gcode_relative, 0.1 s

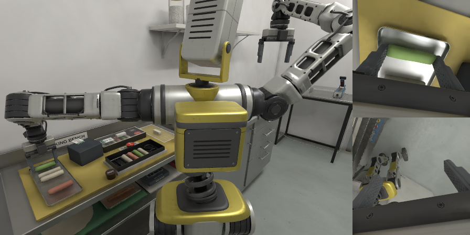R 301 -356 481, 0 0 -100, 0 -100 0, 110. L 246 663 34, 1 1 -100, 69 -72 0, 82. Base. Camera -533 111 537, 94 -6 -35, -6 -100 0

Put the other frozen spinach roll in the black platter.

T2 G91 G1 X0.0 Y0.0 Z-1.0 A0.0 B0.0 C0.0 S79.1
